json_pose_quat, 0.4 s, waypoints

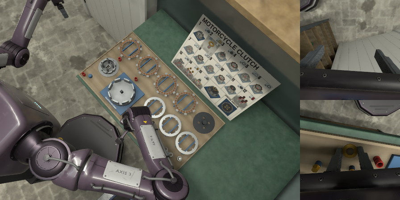R 292 -280 21, 0 0 -100, -8 100 0, 33. L 545 370 127, 0 1 -100, 50 87 0, 110. Base. Camera 221 -412 1056, 21 15 -97, 60 -80 1
{"right": {"position": [0.292, -0.280, 0.021], "rotation": [0.001, 0.042, -0.999, -0.001], "gripper": 0.033}, "left": {"position": [0.545, 0.370, 0.127], "rotation": [0.001, -0.259, -0.966, -0.003], "gripper": 0.110}, "base": [0.000, 0.000, 0.000]}

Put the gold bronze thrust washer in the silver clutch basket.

{"right": {"position": [0.294, -0.279, 0.037], "rotation": [-0.002, 0.039, -0.999, 0.001], "gripper": 0.023}, "left": {"position": [0.545, 0.369, 0.127], "rotation": [0.002, -0.255, -0.967, 0.000]}}
